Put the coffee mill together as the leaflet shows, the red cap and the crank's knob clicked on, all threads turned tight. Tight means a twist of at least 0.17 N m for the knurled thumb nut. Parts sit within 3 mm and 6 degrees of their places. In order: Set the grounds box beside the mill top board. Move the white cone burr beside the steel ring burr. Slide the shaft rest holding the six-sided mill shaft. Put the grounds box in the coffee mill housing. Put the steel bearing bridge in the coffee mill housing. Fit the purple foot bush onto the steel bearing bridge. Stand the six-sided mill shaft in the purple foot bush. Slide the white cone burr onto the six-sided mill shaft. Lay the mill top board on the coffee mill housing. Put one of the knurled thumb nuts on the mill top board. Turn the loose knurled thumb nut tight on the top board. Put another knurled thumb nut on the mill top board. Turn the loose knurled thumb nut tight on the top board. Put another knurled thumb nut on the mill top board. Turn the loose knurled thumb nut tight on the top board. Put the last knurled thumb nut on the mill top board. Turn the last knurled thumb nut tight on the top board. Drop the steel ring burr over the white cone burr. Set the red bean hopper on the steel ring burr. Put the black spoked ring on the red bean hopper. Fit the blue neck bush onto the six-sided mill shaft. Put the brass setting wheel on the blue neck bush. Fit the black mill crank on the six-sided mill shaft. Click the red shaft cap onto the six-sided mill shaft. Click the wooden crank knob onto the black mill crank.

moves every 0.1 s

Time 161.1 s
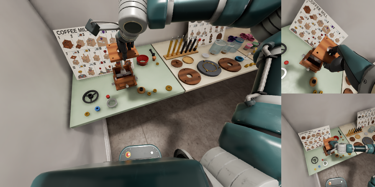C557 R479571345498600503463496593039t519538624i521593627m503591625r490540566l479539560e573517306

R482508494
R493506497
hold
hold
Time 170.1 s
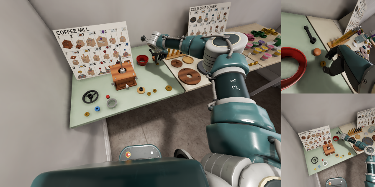C557 R533621403500600499566501576032t515523625i524570625m506571625r490540566l478539560e563549319

hold
hold
hold
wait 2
R499505499
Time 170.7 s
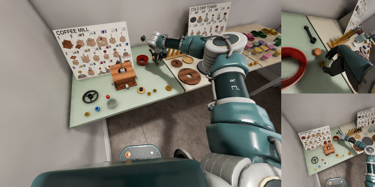C557 R533621403500600499566501576032t515523625i524570625m506571625r490540566l478539560e563549319

R499511498501501499500
R499514498
R499512499
R499509499
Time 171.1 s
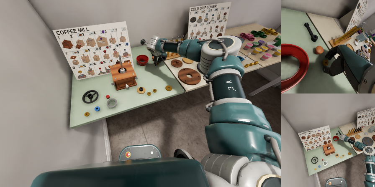C557 R533627403500600500566500575032t515523625i524570625m506571625r490540566l478539560e562551319

R499505499
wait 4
R500499499
hold
hold
R500499498
hold
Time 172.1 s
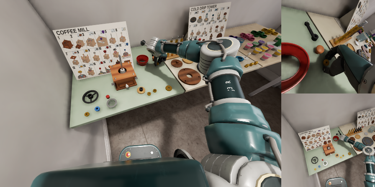C557 R533627403500600500566500575032t515523625i524570625m506571625r490540566l478539560e562552319

hold
Rt500504500i500498500m500497500
Rt500506500i500496500m500495500
Rt500506500i500496500
R499499499t500506500i500496500m500495500
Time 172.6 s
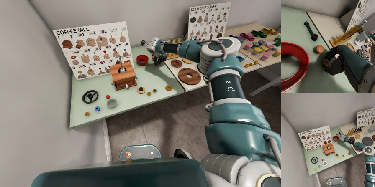C557 R533627403501600500566500575024t515528625i524567625m506566625r490540566l478539560e563552319

Rt500505500i500496500m500495500
Rt500503500i500495500m500495500
Rt500504499i500499500m500499500
R499499499t501511497i499497499m500497498r500501498l501500498
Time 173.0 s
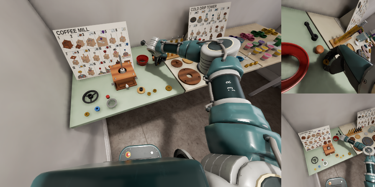C557 R533627403501600500566500575019t515530625i524564626m506563626r490540566l478539560e562552319

Rt502518494i499494498m500494497r500500497
Rt502518494i499492497m499492496r500500497l501500497
Ri498490497m499491497r500500497
Rr500500497l501500497
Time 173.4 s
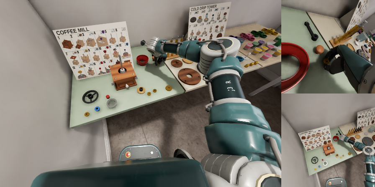C557 R533627403501600500566500575016t515533624i524565625m506563625r490540563l479539557e562552319

Rr500500497
Rr500500497l500500498
Rr500500497l500500498
R499497499500499500500
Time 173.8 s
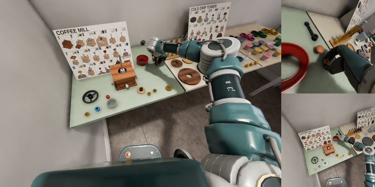C557 R533627403501600500566500575016t515533624i524565625m505562625r490540559l479539554e562552319

R497485497500496500500r500501498l500501498e504490498
R492470495500491500500e509482496
R482458490500483500500e514475493
R473454484500476500500r499501499l500501499e517474491
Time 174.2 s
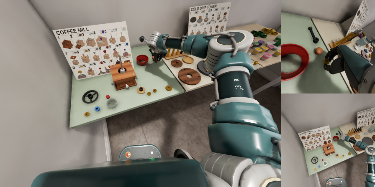C557 R530617401500600500556500583016t515533624i524565625m505562625r490541557l479540552e566545317

R464455480500470501500e517476490
R460460478500467501500e514481491
R457467477500466500500t501516495r500501499l500501499
R455472476500465500500
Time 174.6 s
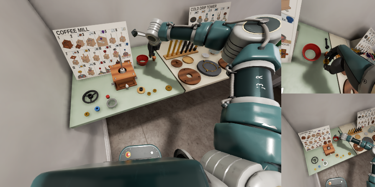C557 R514601394500600500514500599016t515533624i524565625m505562625r490542557l478541551e572536314

R452478474499465500500
R450482474500466501500e496496501
R447490472500468501500e490499504
R447497473500471501500e487503506
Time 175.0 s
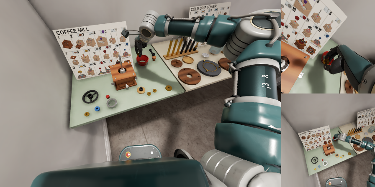C557 R497594385499600500472500596016t514533624i524565625m505562625r490542556l478542551e571534314

R456505477500477500500
R468509484500485500500
R483509490500492500500
R494507496
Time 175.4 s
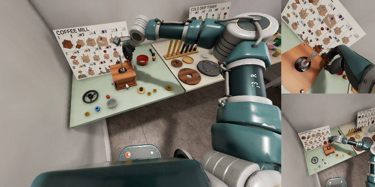C557 R481596376500600499445500583016t514533624i524565625m505562625r490542556l478542551e566537316

hold
R500501499
hold
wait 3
R498501500
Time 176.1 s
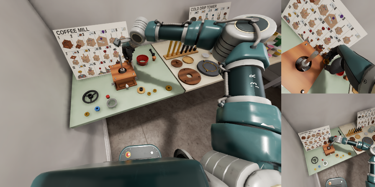C557 R480597376499600499445500583016t514533624i524565625m505562625r490542556l478542551e566537316

R497502501
R498503500
R499503499
R499503499
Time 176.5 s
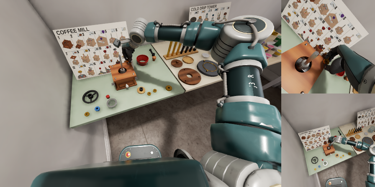C557 R480598377499600499445500583016t514533624i524565625m505562625r490542556l478542551e566538317

R499503499
R499503499
R499502499
R499501499500500500500
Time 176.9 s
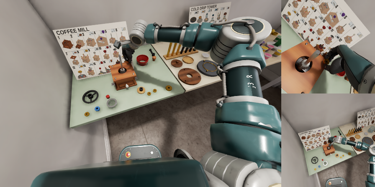C557 R480600377499600499445500583016t514533624i524565625m505562625r490542556l478542551e566539317

hold
hold
hold
R499500499
R499502499500503500500
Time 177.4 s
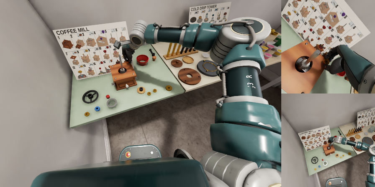C557 R480600377499600499445500583016t514533624i524565625m505562625r490542556l478542551e565539317

R499502498500518500500e496510503
R499501498500535500500e488514506
R499501498500534500500
R499500498500519500500
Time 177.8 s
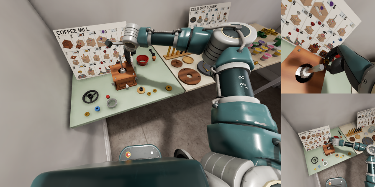C557 R480601377499600500477500597016t513533624i524565625m505562625r490542556l478542551e562542319

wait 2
Rt503515495m500493497r500501500
Rt501507498i499495499m500497499
R499501499t500499500i500501500m500500501r500499500
Rm500501500r500499500
Rt500499500i500502500m500502500
